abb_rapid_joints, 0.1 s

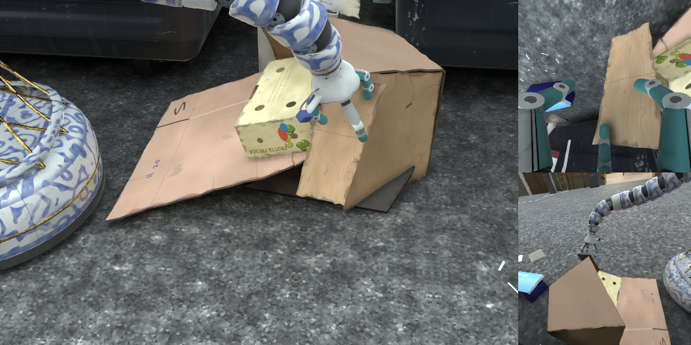R joints -22 12 21 9 55 -21 -119, 863 -233 353, 37 27 -89, -25 95 19, 96, tips 0 -56 146, 48 28 146, -49 28 146. Torso joints 308. Camera 655 -1267 1034, 2 79 -62, 100 -5 -3
MoveAbsJ [-22.2,12.0,20.8,9.1,54.8,-21.3,-119.2], vmax, fine, tool0;
g_MoveTo 95.9;
Set_thumb [0.0,-55.9,146.4];
Set_index [48.4,27.7,146.4];
Set_middle [-48.9,27.8,146.3];
Set_torso [307.7];

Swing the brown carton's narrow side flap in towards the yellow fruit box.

MoveAbsJ [-19.1,14.2,18.2,7.2,51.7,-21.6,-130.9], vmax, fine, tool0;
g_MoveTo 96.9;
Set_thumb [0.0,-56.0,146.4];
Set_index [48.0,28.4,146.4];
Set_middle [-50.0,28.7,145.9];
